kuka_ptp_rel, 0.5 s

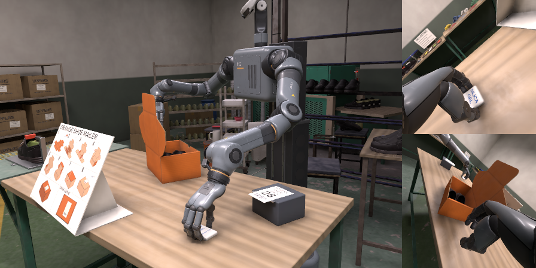R joints -2 62 -1 117 94 -66 -45, 480 -284 941, 7 13 -99, 42 89 15, 30, tips 17 23 124, 26 70 124, 6 70 124, -15 70 121. L joints 26 39 -9 54 33 -45 15, 647 538 796, 1 -1 -100, -94 -34 0, 50, tips 17 -12 124, 26 -79 125, 6 -78 124, -15 -77 121. Torso joints 696. Base. Camera 983 1285 1239, -42 -89 -21, -90 43 -4

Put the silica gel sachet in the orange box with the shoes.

R: PTP_REL {A1 -0.05, A2 0.01, A3 0.04, A4 0.04, A5 0.02, A6 0.01, A7 -0.01}
R: GRIP(30.9)
L: PTP_REL {A1 -0.06, A2 0.02, A3 0.02, A4 0.11, A5 -0.02, A6 -0.03, A7 0.04}
L: GRIP(44.0)
L: SET_thumb({thumb_x 0.0, thumb_y -0.7, thumb_z 0.1})
L: SET_index({index_x -0.5, index_y 1.4, index_z -0.3})
L: SET_middle({middle_x 0.0, middle_y 2.0, middle_z 0.2})
L: SET_ring({ring_x 0.4, ring_y 0.4, ring_z -0.3})
